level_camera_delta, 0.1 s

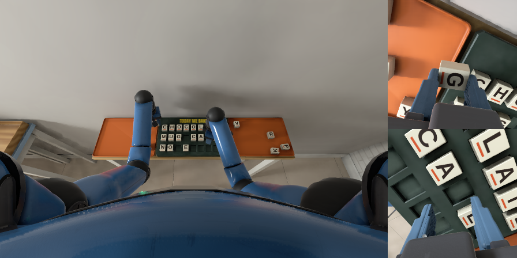R 90 762 351, -1 100 0, 32 0 95, 50. L -223 752 436, -1 100 0, 97 1 24, 37. Base. Head 0 62. Camera 821, 0 88 47, 100 0 0

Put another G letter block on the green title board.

R561500489500527499500 L546500477500474499463 B500500500
